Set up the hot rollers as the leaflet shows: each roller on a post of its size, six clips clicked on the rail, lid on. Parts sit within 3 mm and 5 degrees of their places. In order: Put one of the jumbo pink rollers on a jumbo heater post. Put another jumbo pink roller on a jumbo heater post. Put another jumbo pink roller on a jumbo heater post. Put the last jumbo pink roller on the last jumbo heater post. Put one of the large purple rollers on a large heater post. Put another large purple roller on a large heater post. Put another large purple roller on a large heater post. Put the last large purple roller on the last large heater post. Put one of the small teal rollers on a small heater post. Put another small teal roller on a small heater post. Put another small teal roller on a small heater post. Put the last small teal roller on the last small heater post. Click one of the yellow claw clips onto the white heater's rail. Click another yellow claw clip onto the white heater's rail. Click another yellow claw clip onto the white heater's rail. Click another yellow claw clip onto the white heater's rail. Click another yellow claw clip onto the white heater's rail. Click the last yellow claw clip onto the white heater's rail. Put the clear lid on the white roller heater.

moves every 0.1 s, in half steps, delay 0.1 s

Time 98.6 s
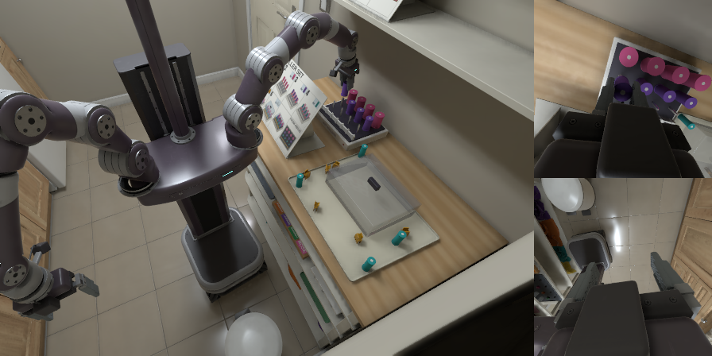C552 R377676292500600500414500450094e388571340 L588673516525596516554500416031e524590466

hold
hold
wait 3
L496496498
L496496496
hold
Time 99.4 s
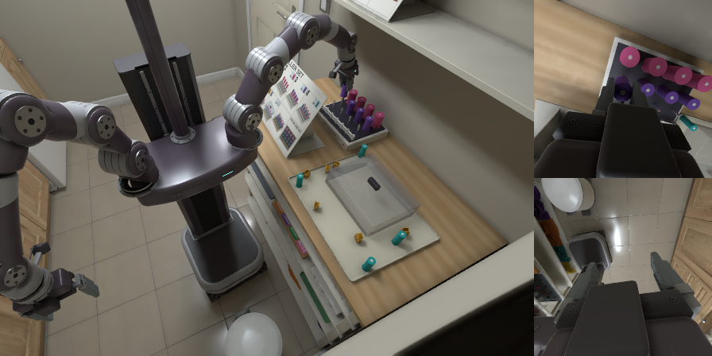C552 R377676292500600500414500450094e388571340 L588674516525595516554500416031e524590466

hold
L500498500
L500500500
L500506502
L502514502
L502522502
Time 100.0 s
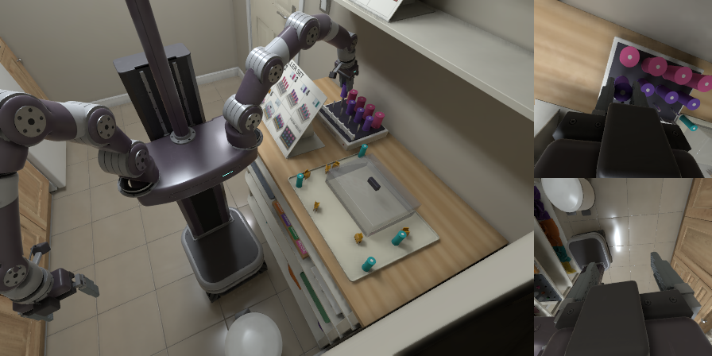C552 R377676292500600500414500450094e388571340 L588675516525596516554500416031e525591467

L500526500
L498538500
L498548500
L498544500
L500530500500500500500
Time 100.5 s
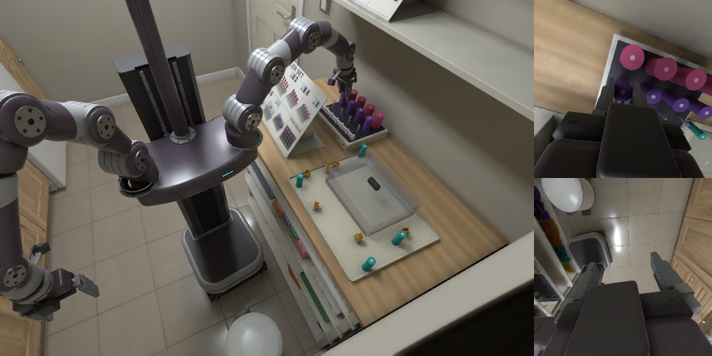C552 R377676292500600500414500450094e388571340 L588685517525596516554500416031e527596469

L500516498
hold
hold
L498498498500500500511
hold
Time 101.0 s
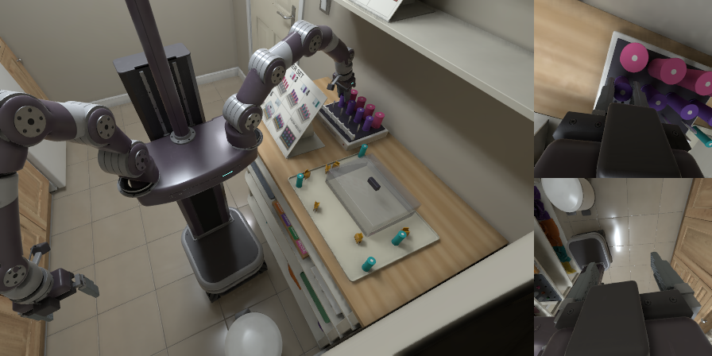C552 R377676292500600500414500450094e388571340 L588688516525596516554500416031e528597469

hold
L498498500
L498488500
L498468500
L501450490500502500500
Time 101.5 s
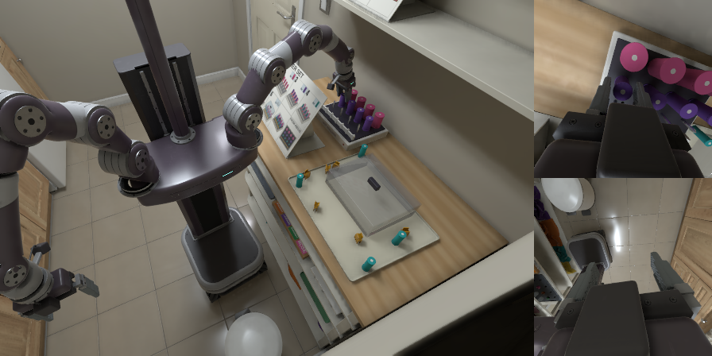C552 R377676292500600500414500450094e388571340 L588685516525596516554500416042e527596469

L502444470500506500500
L505452442500510500495
L511470412500514500500
L514488393500518500500
L515496387498520500500
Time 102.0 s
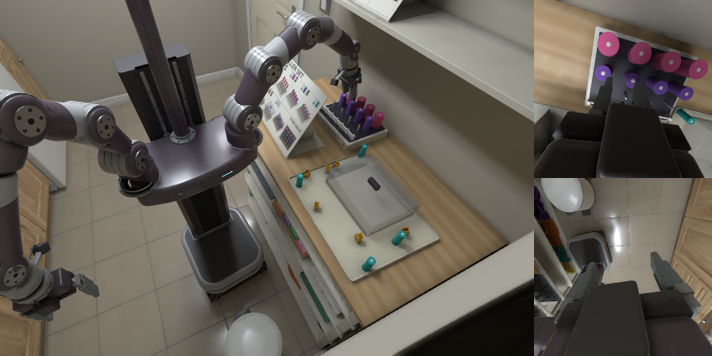C552 R377676292500600500414499450094e388571340 L591676500526595514545501411037e525586458

L515500387498520500500
L515500389498520500500
L515504389498520502500
L515506387498520500500
L515512387498520500500
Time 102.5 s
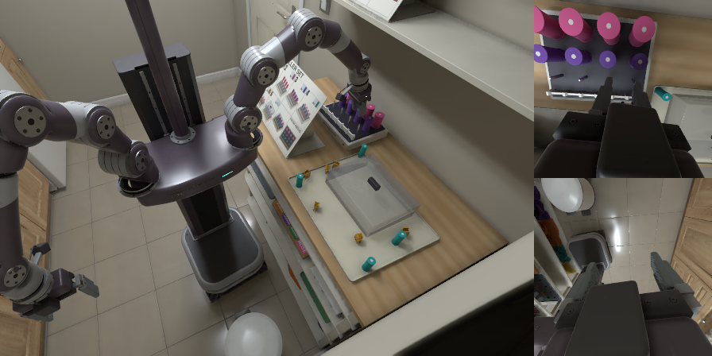C552 R377676291500600500414499450094e388571340 L595677470528596509529500404037e525581445

L514520391498520500500
L512532397498518500500
L511546409498516500500
L508550430500512500500
L504544460500508500500
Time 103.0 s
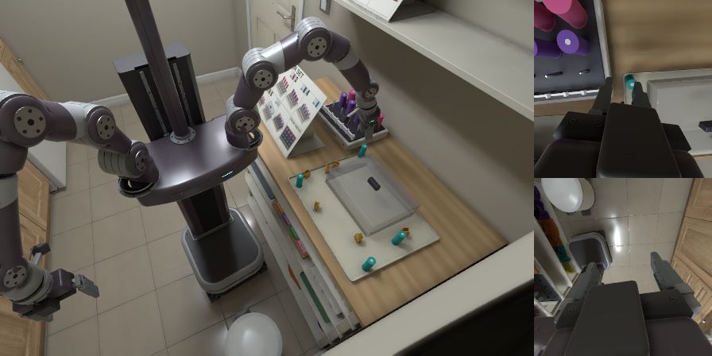C552 R377676291500600500414500450094e388571340 L598686446529596505515501401037e530584435

L501530484
L500516498
hold
hold
L498498500
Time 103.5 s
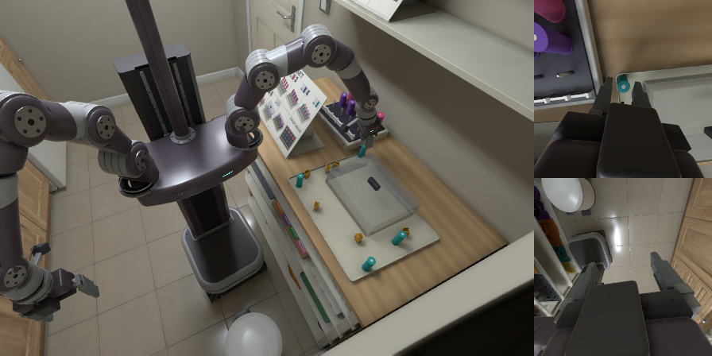C552 R377676291500600500414500450094e388571340 L598691444529596504513500401037e532587435

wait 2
L498504498
L496512498
L496524498
L496534498
L498530498
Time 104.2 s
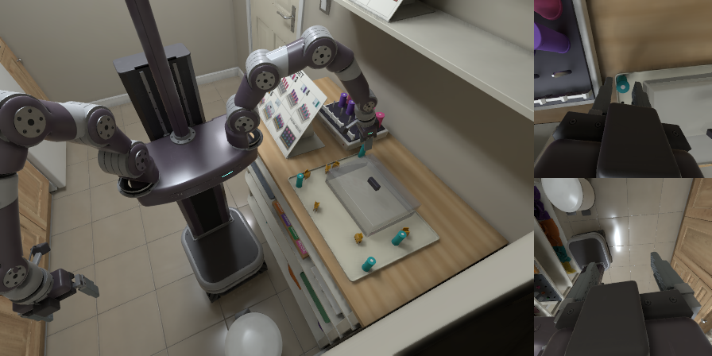C552 R377676291500600500414500450094e388571340 L598694443529596504513500401037e534589435

L498520500
hold
hold
hold
L500500500500500500463
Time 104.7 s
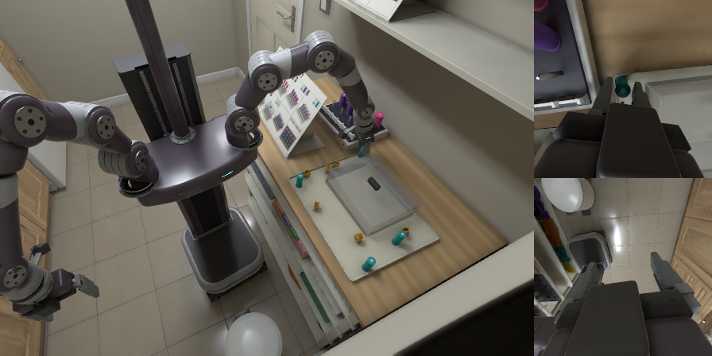C552 R377676291500600500414500450094e388571340 L598698443529596504513500401037e535591435

hold
hold
hold
L498500502
hold
hold
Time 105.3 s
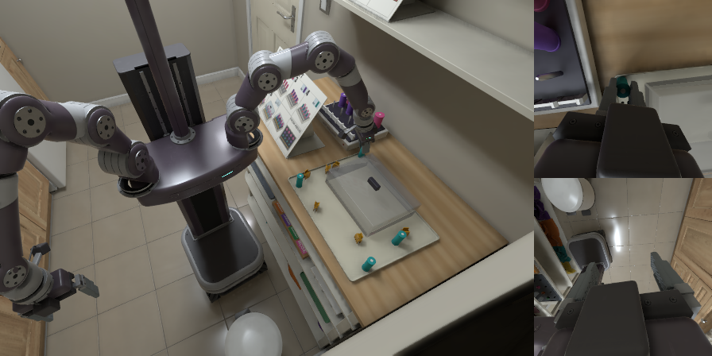C552 R377676291500600500414500450094e388571340 L598698443529596504513500401024e535591435

L498482502
L498460502
L498432506
L497410512500498500500
L496404528498494500500
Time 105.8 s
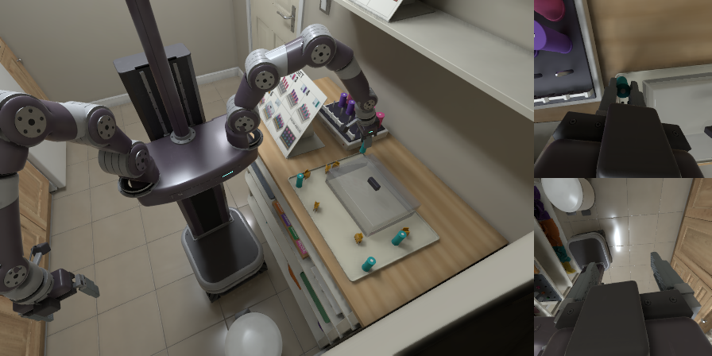C552 R377676291500600500414500450094e388571340 L597686444529596504514500401024e529584434

L497408548498488500500
L496426570500484500500
L495448588502480502500
L495476590500480502500
L495498580500482500500
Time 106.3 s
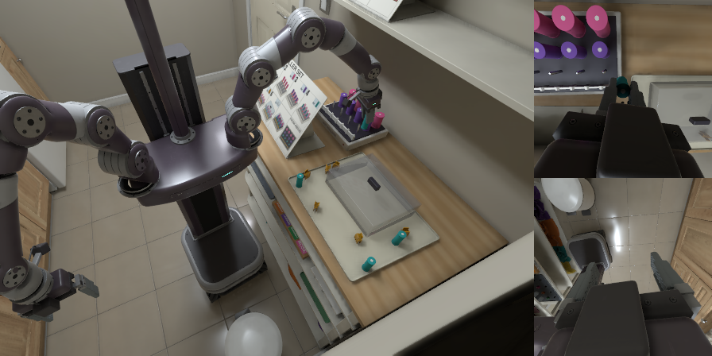C552 R377676291500600500414500450094e388571340 L597670462528596507527499404024e523578441

L497514552
L499520524502494500500
L500516508
hold
L498500500
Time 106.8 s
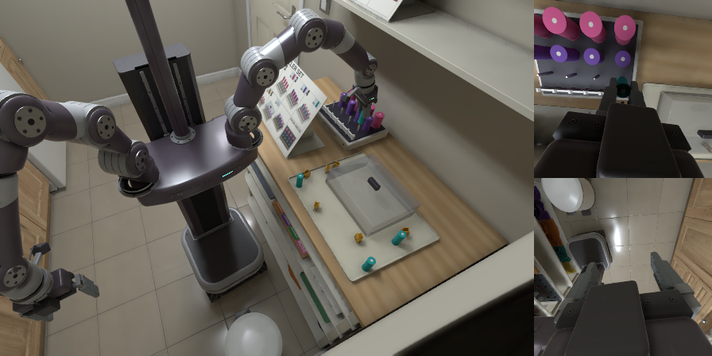C552 R377676291500600500414500450094e388571340 L597674469527596509533500405024e525581444

hold
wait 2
L498510500
L498520502
L500526502
L500528500
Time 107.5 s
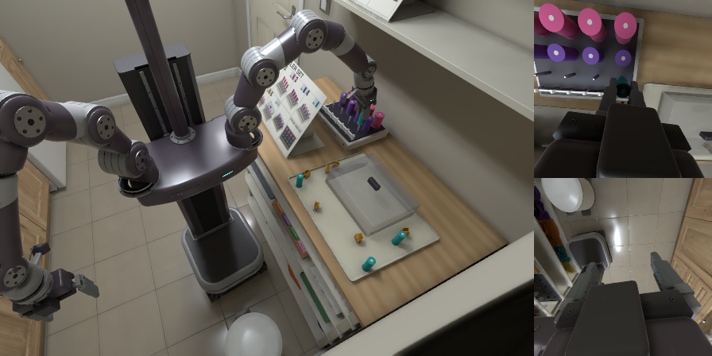C552 R377676291500600500414500450094e388571340 L596677469527596509533500405024e527582445

L498538500
L498546500
L500542500
L500530500
L500512500
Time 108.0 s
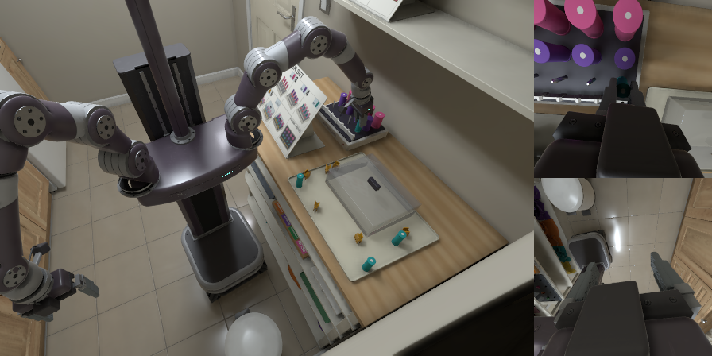C552 R377676291500600500414500450094e388571340 L596687469527596509533500405024e530587446

L500502500
hold
hold
L500502500500500500511
hold
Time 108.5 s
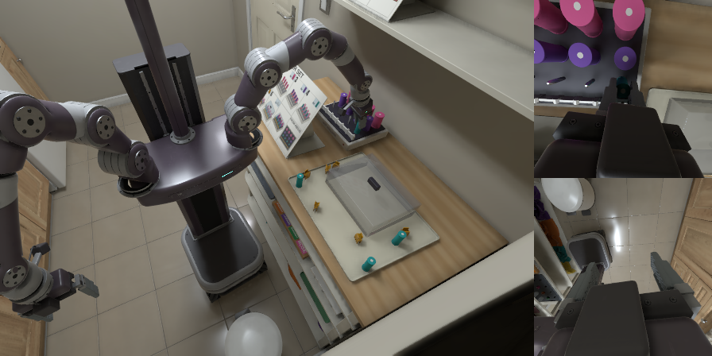C552 R377676291500600500414500450094e388571340 L596688469527596510533500405035e530587446

hold
hold
L498486500
L498466500
L499450490500502500500
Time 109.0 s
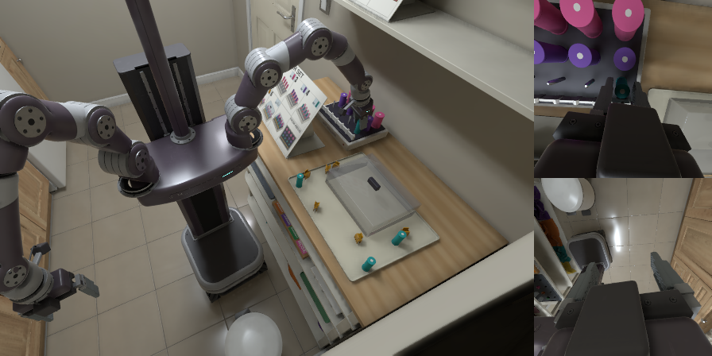C552 R377676291500600500414500450094e388571340 L597687469527596510533500405035e530587446

L500444470500506500500
L501454440500510500503
L503474410500514500500
L506490392500518500500
L507496386498518500500
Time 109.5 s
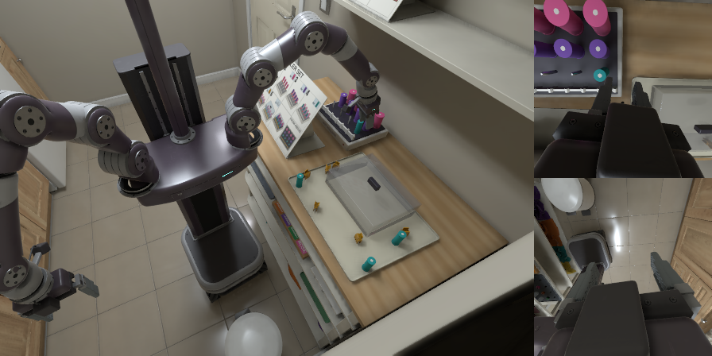C552 R377676291500600500414500450094e388571340 L598676451529595507523501403038e526580436

L507498384498518500500
L507500384498520500500
L507500384498520500500
L507500384498520500500
L505498384498520500500
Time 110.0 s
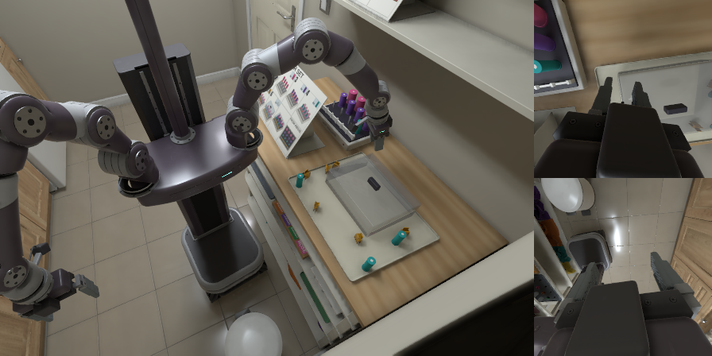C552 R377676291500600500414500450094e388571340 L600676421530595502506500400038e526580424

L505498386498520500500
L507498384498518500500
L507500386498518500500
L505500386498520500500
L507500384498520500500
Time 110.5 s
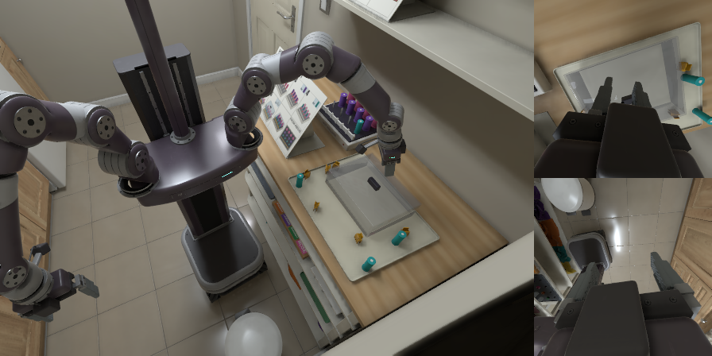C552 R377676291500600500414500450094e388571340 L601676391529596497490500401038e528583411

L507502384498520500500
L507506386498520500500
L507510386498520500500
L505518388498518500500
L504530392498518500500
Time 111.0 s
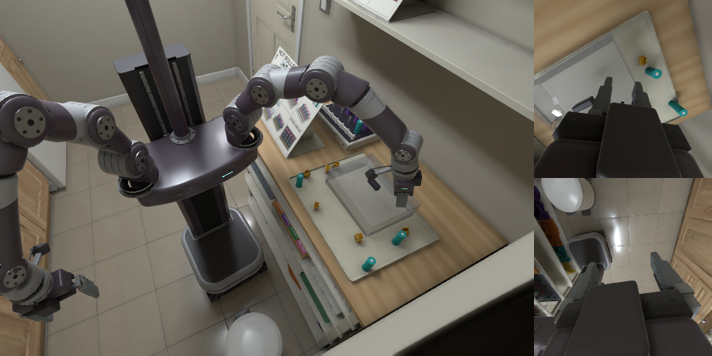C552 R377676291500600500414500450094e388571341 L603679361528596492473500404038e533593396

L506546402498516498500
L504550428498512498500
L502546458498508498500
L501530484
L498516498
